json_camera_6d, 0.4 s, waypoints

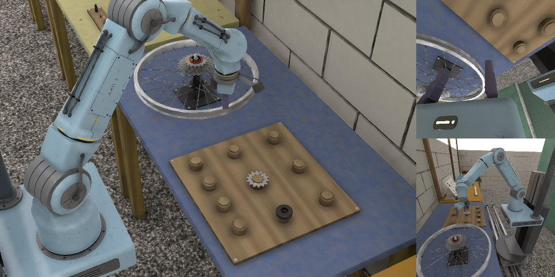R 50 -97 1560, 1 73 68, -18 67 -72, 70. Base. Camera 1949, -1 -74 -67
{"arm": {"position": [0.050, -0.097, 1.560], "rotation": [0.984, 0.116, -0.132, -0.176, 0.671, -0.720], "gripper": 0.070}, "base": [0.000, 0.000, 0.000]}

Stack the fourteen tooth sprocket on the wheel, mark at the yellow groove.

{"arm": {"position": [0.102, 0.026, 1.495], "rotation": [0.959, 0.186, -0.214, -0.284, 0.651, -0.704], "gripper": 0.070}, "base": [0.000, 0.000, 0.000]}
